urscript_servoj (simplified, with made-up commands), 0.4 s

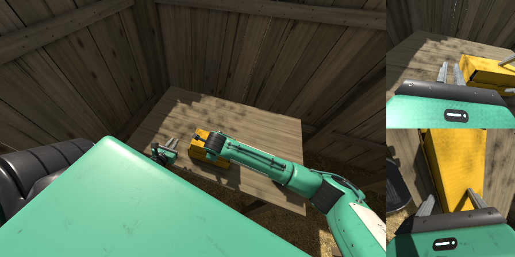R joints 55 5 -92 96 34 -86 -7, 474 124 904, 36 7 -93, 92 17 36, 85. L joints -38 25 -8 128 -52 -31 73, 406 317 937, 95 14 -28, 15 -99 2, 16. Torso joints 785. Base. Camera 117 39 1567, 52 30 -80, 50 -86 0
right: servoj([0.9675, 0.0792, -1.6136, 1.6786, 0.5938, -1.5011, -0.1176])
right: rq_move(58)
left: servoj([-0.6607, 0.4400, -0.1460, 2.2279, -0.9129, -0.5435, 1.2728])
left: rq_move(218)
set_torso([0.785])
set_base([0.000, 0.000, 0.0000])

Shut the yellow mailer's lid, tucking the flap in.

right: servoj([0.9564, 0.0621, -1.5841, 1.5752, 0.7770, -1.4838, -0.2108])
right: rq_move(59)
left: servoj([-0.6603, 0.4407, -0.1465, 2.2285, -0.9115, -0.5448, 1.2717])
